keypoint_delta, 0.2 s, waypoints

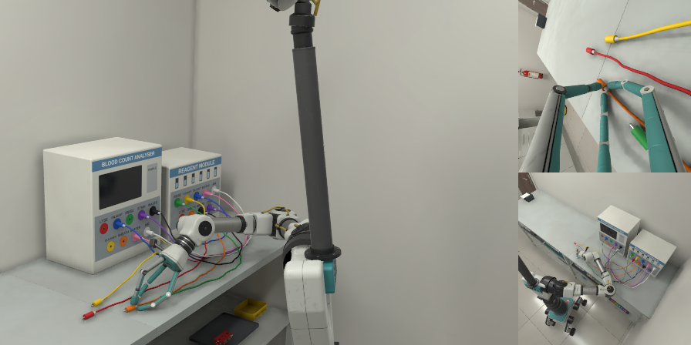R -305 745 1448, -53 61 -59, 40 79 46, 15, tips 0 -13 200, 13 6 200, -13 6 200. Base. Camera 1660, 1 23 97, 100 -6 0

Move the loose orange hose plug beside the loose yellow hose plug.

R499503499504509505495492496t500506500i494498500m505498500 B500500500
